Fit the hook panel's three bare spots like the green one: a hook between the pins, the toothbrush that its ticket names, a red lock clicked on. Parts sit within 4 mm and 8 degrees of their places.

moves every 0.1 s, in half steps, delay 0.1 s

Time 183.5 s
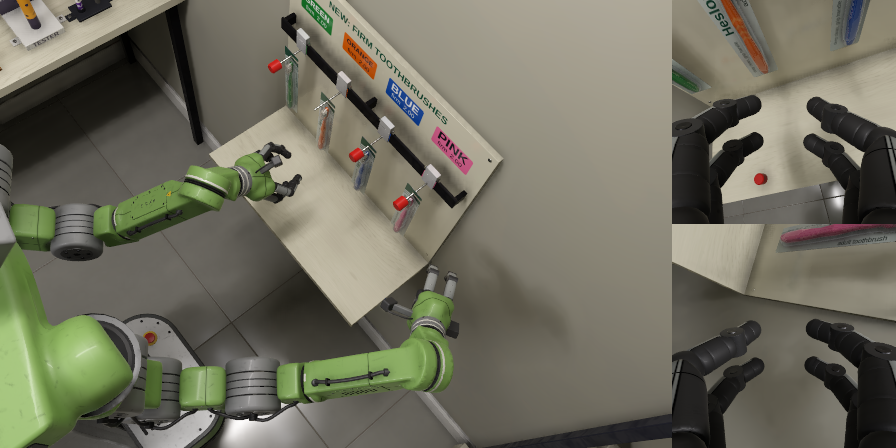C566 R575781338527564572523423560036t518474647i518526646m482526647r482474647e490777289 L502794405558564551544529415037t518526647i518473646m482474647r482526647e400794365

L440570548463496538500
L440570548463496538500
L442570545463494538500
L446568541463494538500
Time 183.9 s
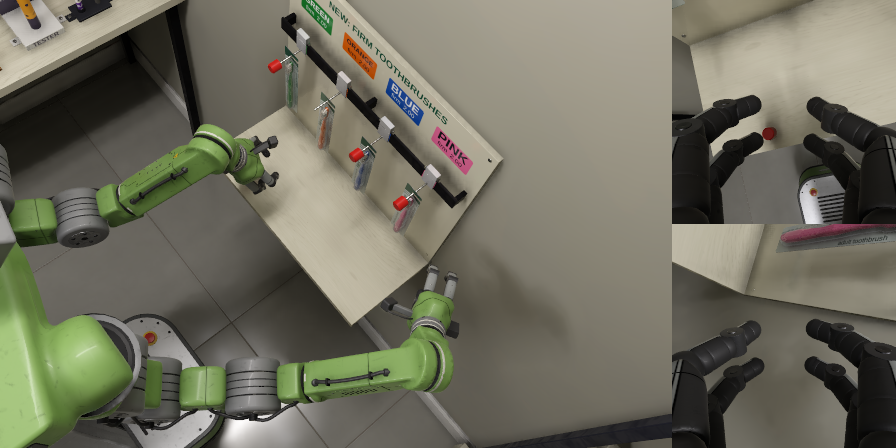C566 R575781338527564572523423560036t518474647i518526646m482526647r482474647e490777289 L488811415533589530540516410037t518526647i518473646m482474647r482526647e401789371

L449566534463496538500
L459560524467496533500
L470550517472496527500
L481540507481498519500
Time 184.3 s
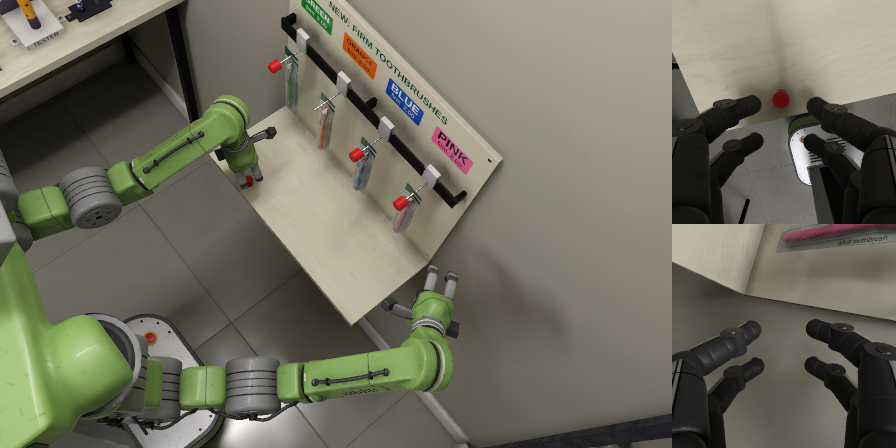C566 R575781338527564572523423560036t518474647i518526646m482526647r482474647e490777289 L478825421509599507541503409037t518526647i518473646m482474647r482526647e406783379

L488530500488498514500
L494516499
hold
hold
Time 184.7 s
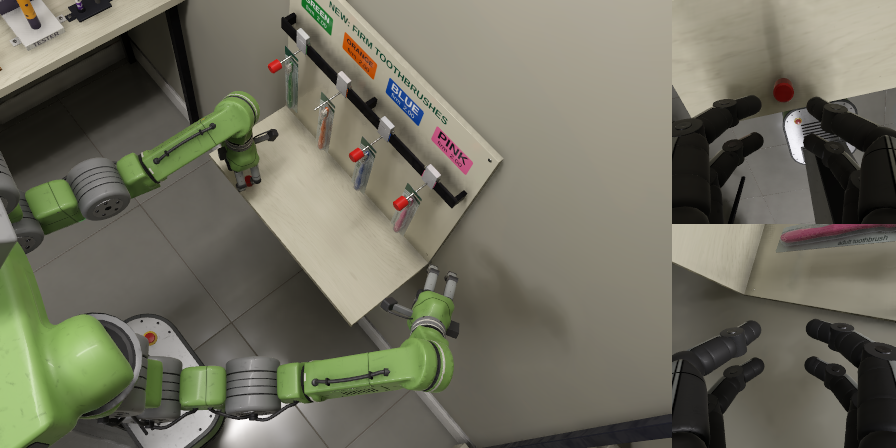C566 R575781338527564572523423560036t518474647i518526646m482526647r482474647e490777289 L476830421500600499542500409037t518526647i518473646m482474647r482526647e410780383

hold
L494522499500502498500
L492546499
L492554499
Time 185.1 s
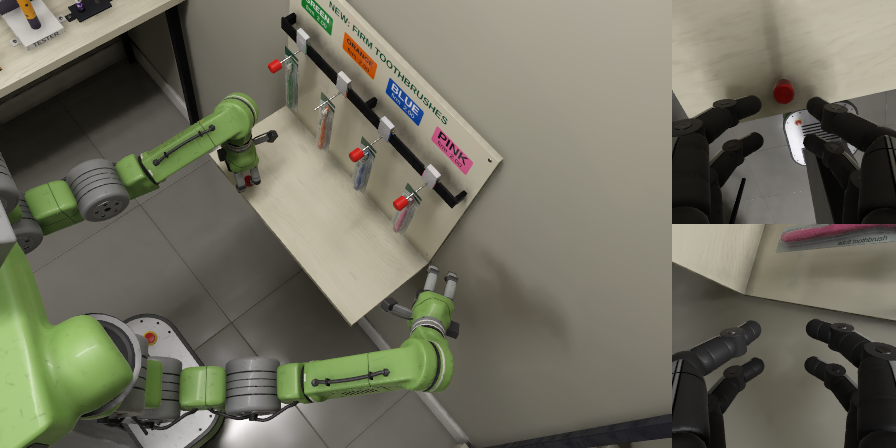C566 R575781338527564572523423560036t518474647i518526646m482526647r482474647e490777289 L476831421501600500541500409037t518526647i518473646m482474647r482526647e410781382

L496542501
L498524498
L498508498
hold
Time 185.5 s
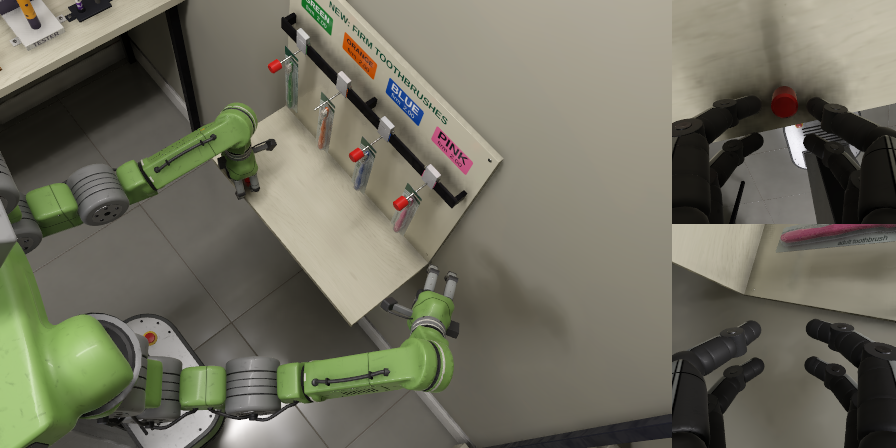C566 R575781338527564572523423560036t518474647i518526646m482526647r482474647e490777289 L475841421501600499541499409037t518526647i518473646m482474647r482526647e409785382

hold
L498502500t500497500i500502501m500503500r500497500
L498506500t500495500i500504501m500506500r500495500
Lt500495500i500505500r500495500
L496502501t500495500i500506500m500506500r500495500
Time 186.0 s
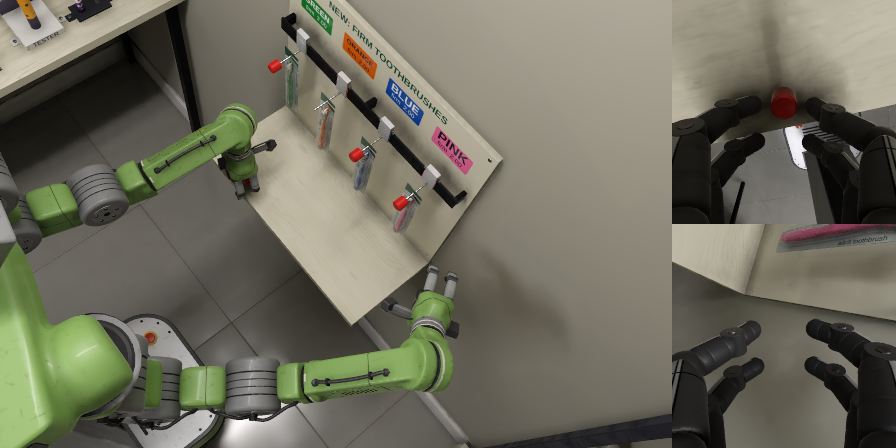C566 R575781338527564572523423560036t518474647i518526646m482526647r482474647e490777289 L475841421501600500541499409032t518523647i518475647m482476647r482524647e409786382

Lt500495500i500506500m500506500r500495500
Lt500495500i500505500m500506500r500495500
Lt500495500i500506500m500506500r500495500
Lt500499500i500501500m500506500r500495500
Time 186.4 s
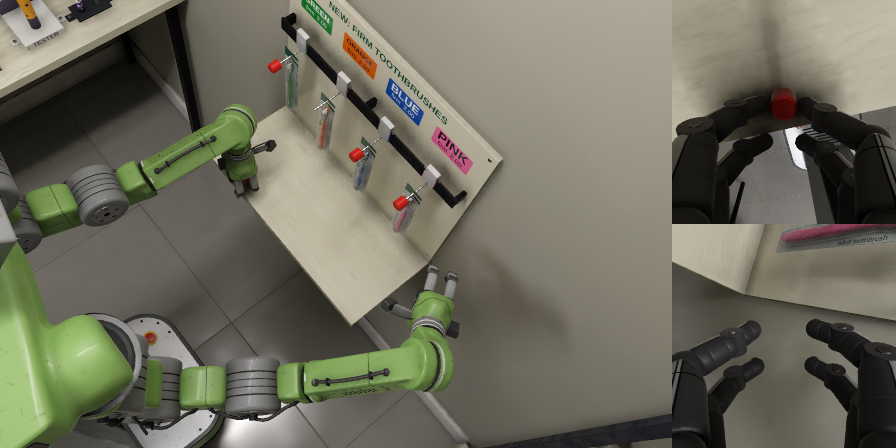C566 R575781338527564572523423560036t518474647i518526646m482526647r482474647e490777289 L475842421501600500541499409020t518517647i518481647m482483647r482518647e408786382

Lm500506500r500495500
Lt500500499m500506500r500495500
Lm500506499r500495500
Lm500506500r500495500
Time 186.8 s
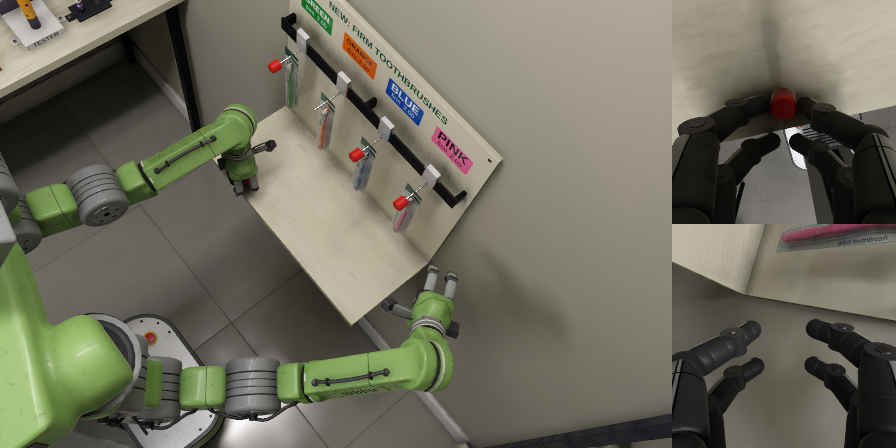C566 R575781338527564572523423560036t518474647i518526646m482526647r482474647e490777289 L475842421501600500541499409020t518517647i518481647m482490647r482512647e408786382

L498494500m500504500r500495500
L498476500502500498500i500503499m500501500r500499500
L500454502507498491500t500485494i500523490m500520488r500479489e493496495
L508436501517494477500t500471484i500541475m500537471r500462472
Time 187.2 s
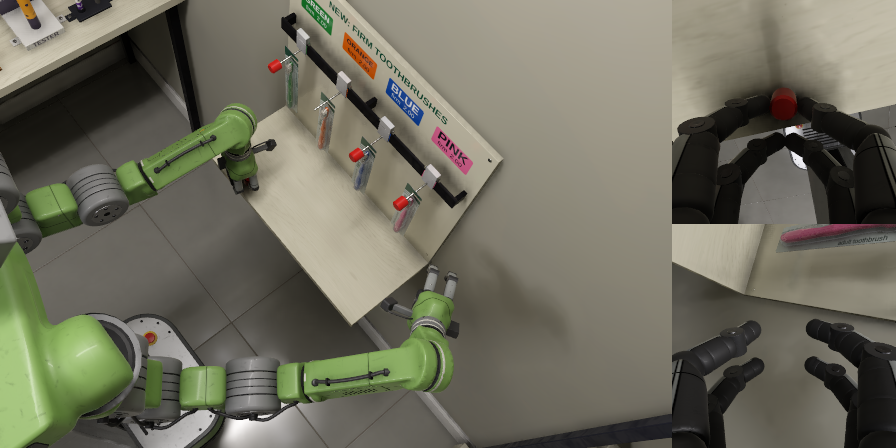C566 R575781338527564572523423560036t518474647i518526646m482526647r482474647e490777289 L475840421501600500541499409020t518517647i518481647m482494647r482508647e408785382

L518426497527492466500t500463476i500550462m500546457r500454458
L527416492534492456500i500549463m500544459
L533412489535492452500r500455460
L534410487535490450500
